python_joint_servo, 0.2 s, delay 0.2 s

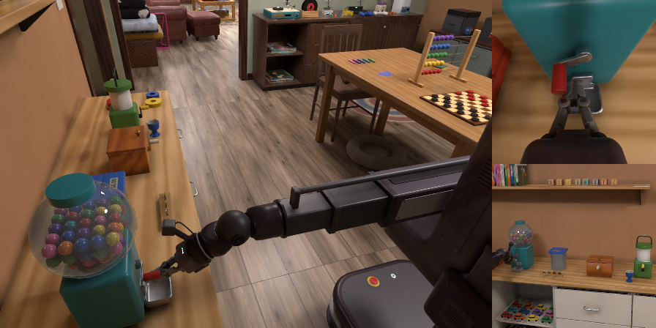R joints -89 111 84 1 -29 0, 57 845 78, 0 87 -48, 100 -1 -1, 0. Torso joints 412. Camera -377 784 638, 79 -24 -57, -29 -96 1
arm.servo_j([-1.561, 0.111, 0.084, 0.013, -0.505, -0.007])
arm.gripper.move(0.000)
torso.move(0.412)

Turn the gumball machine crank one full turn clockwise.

arm.servo_j([-1.585, 0.102, 0.076, 0.019, -0.286, -0.013])
torso.move(0.414)
